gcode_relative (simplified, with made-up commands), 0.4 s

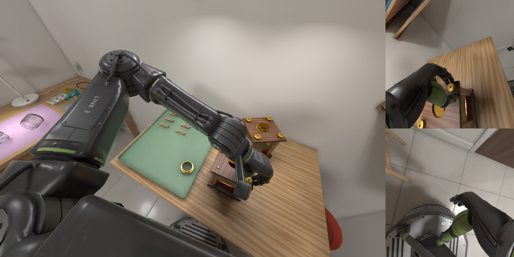R -64 -312 445, 37 52 -77, -37 -67 -64, 96, tips 15 -12 123, 21 106 124, 4 106 125, -13 107 122, -28 104 102. L 294 -92 1016, -1 1 -100, -29 96 1, 31, tips 15 -24 124, 24 -69 126, 6 -70 125, -10 -40 66, -22 -39 59. Base. Head 19 48. Camera 94 24 1424, 63 22 -74, 32 -95 0

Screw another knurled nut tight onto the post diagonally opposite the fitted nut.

T2 G91 G1 X0.6 Y-1.3 Z1.0 A-0.3 B-0.2 C39.2 S31.0
